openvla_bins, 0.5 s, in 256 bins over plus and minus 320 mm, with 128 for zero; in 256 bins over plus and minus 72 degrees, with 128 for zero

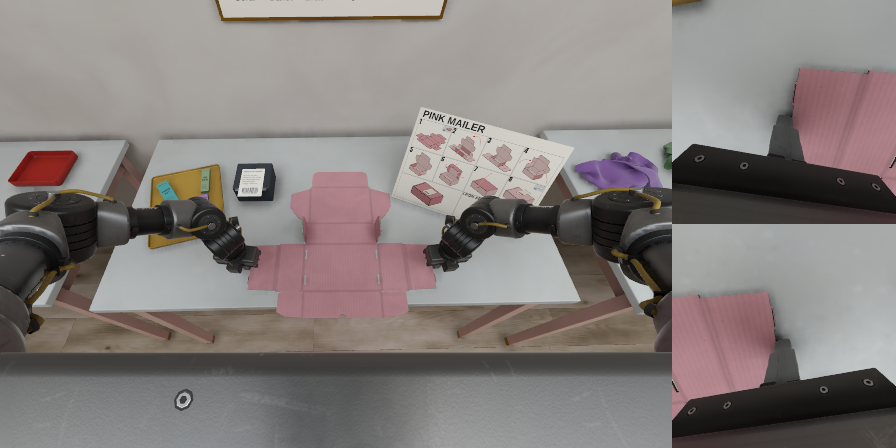R 301 122 878, 1 43 90, 99 -10 4, 0. L -267 125 876, -1 42 91, 99 10 -3, 0. Base. Head 0 59. Camera 829, 0 -51 -86

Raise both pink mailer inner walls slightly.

122 121 115 153 126 142 3 135 122 115 152 130 114 1 128 128 128 128 128
